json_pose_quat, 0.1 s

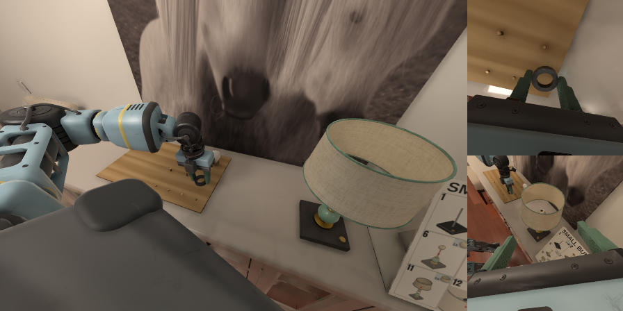R 406 -276 467, 36 75 -56, 93 -22 31, 110. L 385 361 75, 2 -1 -100, 33 -94 2, 45. Base. Head 35 41. Camera 149 49 505, 62 44 -65, 58 -82 0
{"right": {"position": [0.406, -0.276, 0.467], "rotation": [0.170, -0.644, -0.603, -0.439], "gripper": 0.110}, "left": {"position": [0.385, 0.361, 0.075], "rotation": [0.007, 0.986, 0.166, 0.011], "gripper": 0.045}, "base": [0.000, 0.000, 0.000], "head": [0.618, 0.711]}

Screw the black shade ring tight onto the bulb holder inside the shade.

{"right": {"position": [0.406, -0.277, 0.467]}, "left": {"position": [0.392, 0.333, 0.119], "rotation": [0.018, 0.989, 0.147, 0.029], "gripper": 0.035}}
